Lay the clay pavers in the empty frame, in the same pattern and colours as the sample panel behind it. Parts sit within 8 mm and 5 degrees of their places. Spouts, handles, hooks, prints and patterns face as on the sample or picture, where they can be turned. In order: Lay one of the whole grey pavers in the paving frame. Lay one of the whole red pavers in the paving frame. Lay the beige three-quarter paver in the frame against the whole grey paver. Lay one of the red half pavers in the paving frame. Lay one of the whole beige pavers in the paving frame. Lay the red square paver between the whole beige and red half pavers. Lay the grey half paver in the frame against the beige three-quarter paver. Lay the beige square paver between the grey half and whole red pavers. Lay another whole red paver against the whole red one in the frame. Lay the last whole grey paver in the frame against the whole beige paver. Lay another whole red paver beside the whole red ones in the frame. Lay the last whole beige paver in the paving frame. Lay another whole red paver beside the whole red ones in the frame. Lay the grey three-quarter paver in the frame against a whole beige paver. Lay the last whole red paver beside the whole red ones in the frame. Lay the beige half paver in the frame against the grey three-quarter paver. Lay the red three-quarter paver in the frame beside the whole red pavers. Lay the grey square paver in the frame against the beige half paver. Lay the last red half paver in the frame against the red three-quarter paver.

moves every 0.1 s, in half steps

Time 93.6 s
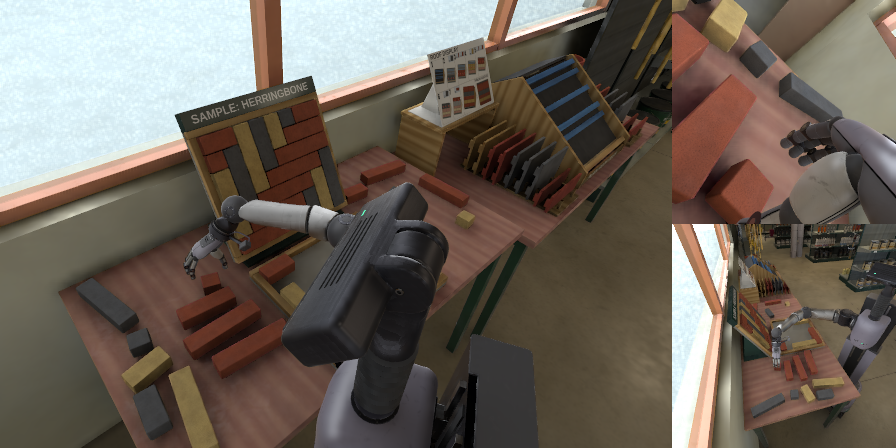C541 R427711431501600500409500458073t513497604i518582605m503583605r489583603e516662421

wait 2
R500498498
hold
R500500498t500506500i500495500m500496500r500498499
R500510498500502500500t500507500i500494500m500495500r500490499
R500524498i500494500m500495500
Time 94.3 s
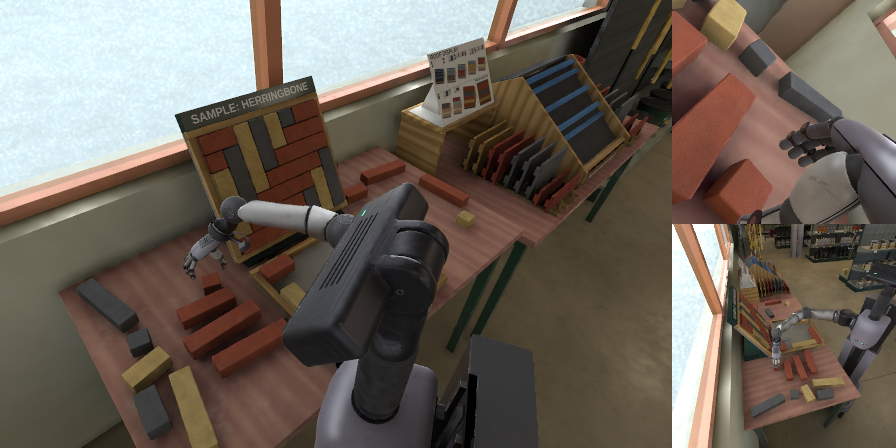C541 R426711431500600500409500458065t513501604i518578605m503580605r489579602e516662421

R502540500t500505500i500494500m500495500r500495500
R502550500500502500500m500495500r500498500
R502550498t500505500m500499500
R500544498t500515500i500493500m500497500
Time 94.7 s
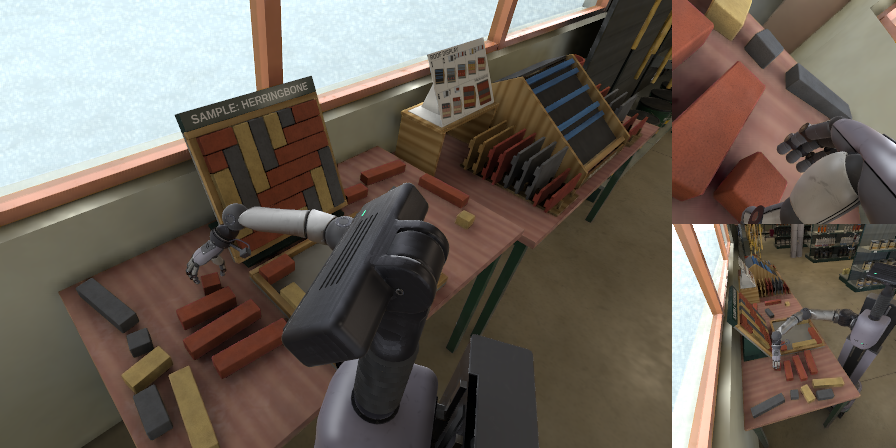C541 R426717432500600500409500459056t513505604i518573605m503575605r489574602e516664420

R500534498t500501500i500500501
R500522498t500497500i500501500
Rt500494500
hold
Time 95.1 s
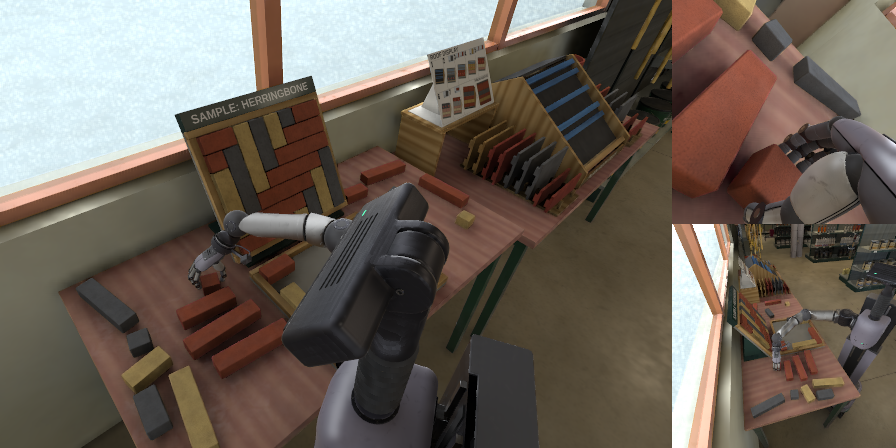C541 R426723432500600500409500459051t513508604i518572605m503573605r489573602e515665420

hold
hold
Rt500505500i500495500m500496500r500495500
Ri500494500m500495500
Rt500505500m500495500r500495500
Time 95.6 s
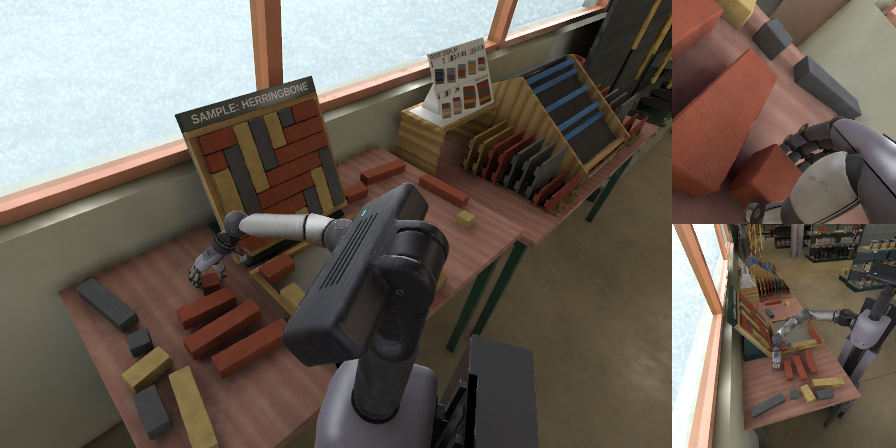C541 R426723432500600500409500459048t513509604i518569605m503570605r489570602e515665420

Rt499500500i500501500m500495500r500495500
Rt500501500i500499500m500499500r500494500
Rt501516498i500491499m500497499r500498500
Rt502532492i499482497m500493498r500497500
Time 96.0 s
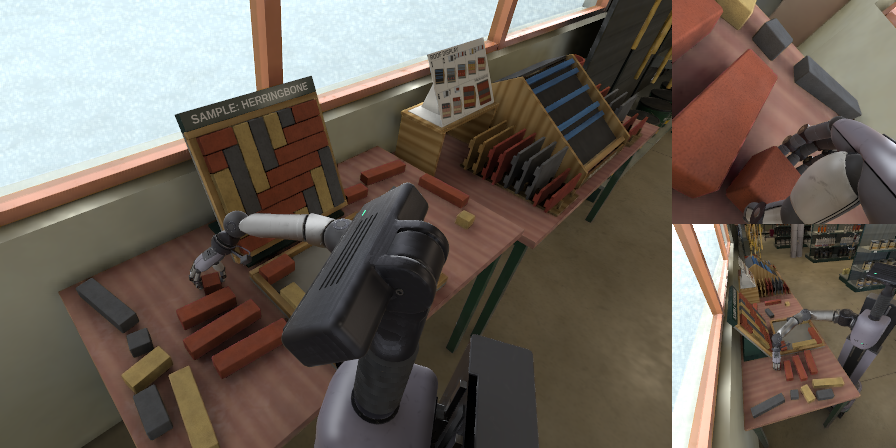C541 R426723432500600500409500459045t513509605i518567605m503567605r489566602e515665420

Rt503540487i499478495m500489497r501494499
hold
R500494498t503539486i500476494m501487497r501493499
R500488498
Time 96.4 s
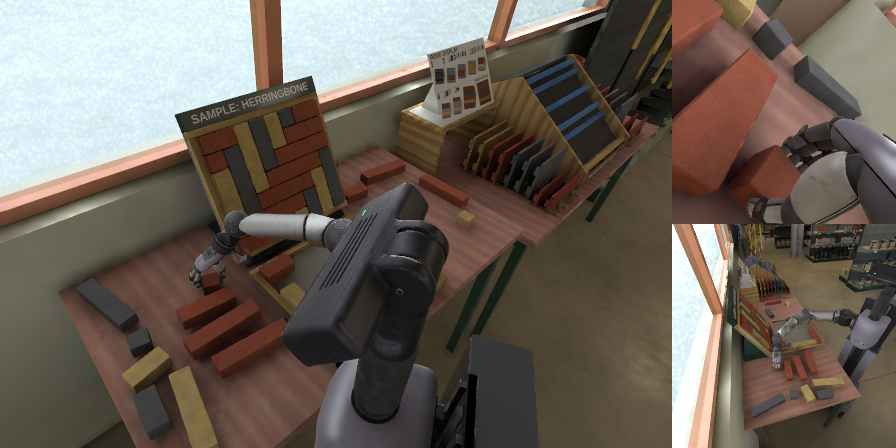C541 R426723432500600500409500459042t514512604i517567605m503567605r489566602e515665420

R500480498
R500468498t502539486
R502454498
R504438498
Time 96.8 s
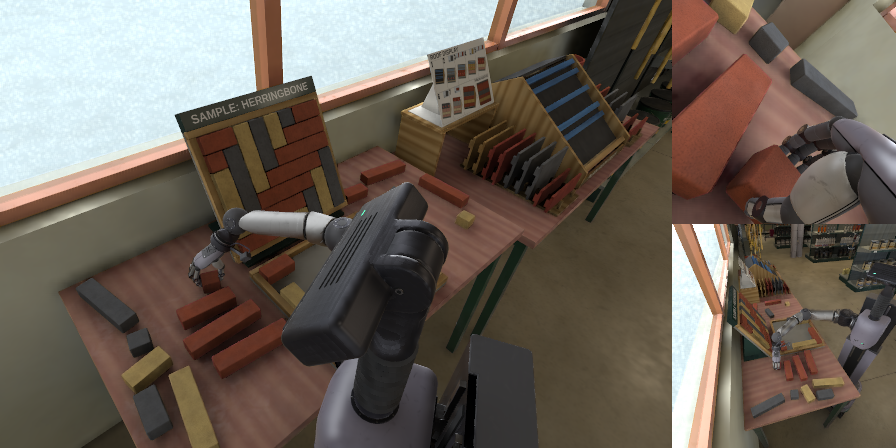C541 R426720432500600500409500459042t514512605i518567605m504567605r490566602e515664420

R514426497500498502500
R530418497500494500500
R557422498502490500500
R580430500502484500500
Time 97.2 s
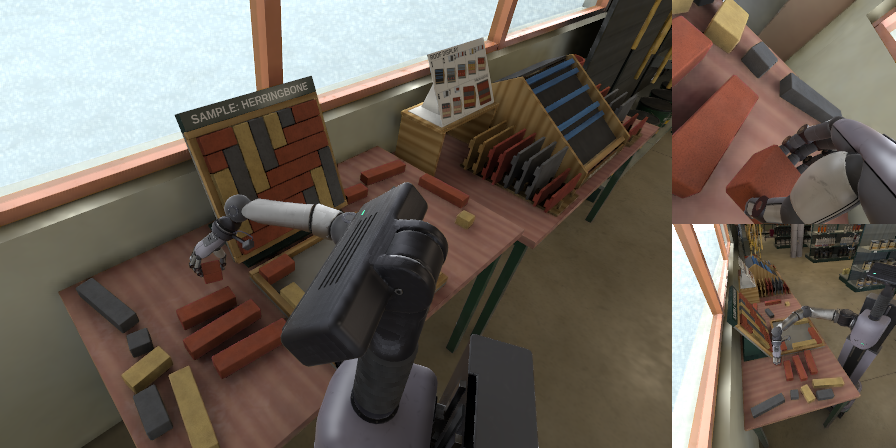C541 R430709432500600500410500457042t514512605i518567605m504567605r490566602e520660421

R606448501500480500500
R625464501500476500500
R639478500500474500500
R641488498500474500500t501539486
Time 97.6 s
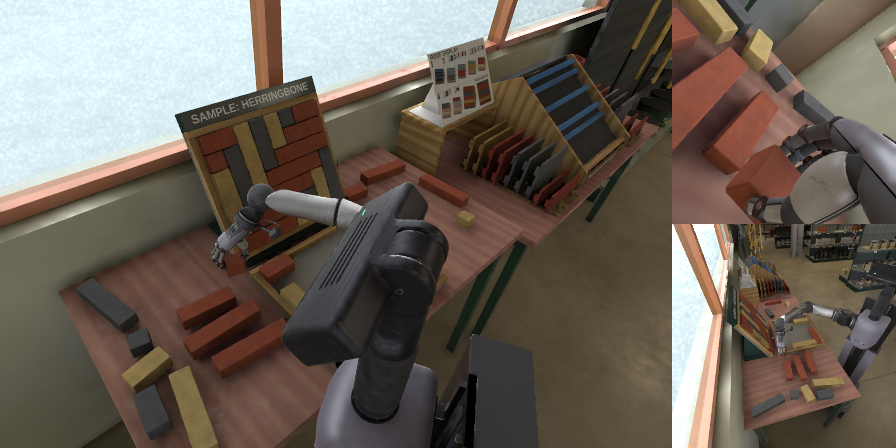C541 R444703432500600500414500449042t514512605i518567605m504567605r490566602e535659422

R637494500500474500500
R625496499498476500500e595498479
R607498499498480500500
R585498499498484498500
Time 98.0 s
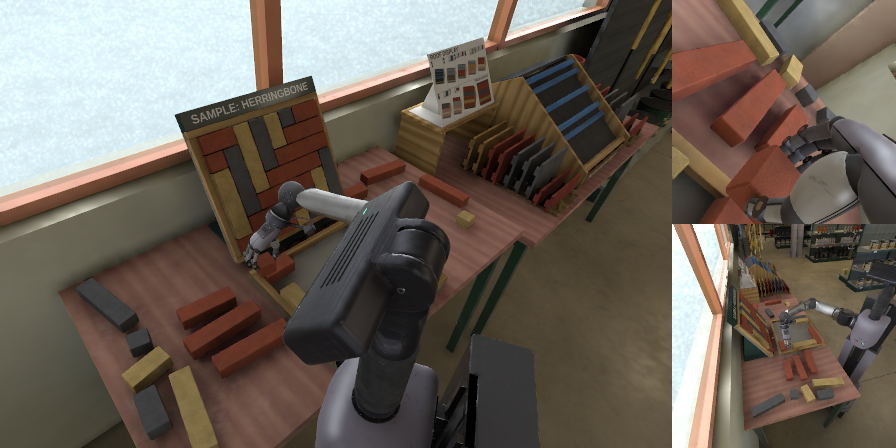C541 R467702432499600500422500437042t514512605i518567605m504567605r490566602e551659419

R559498498500488498500
R534498499
R516498498
hold
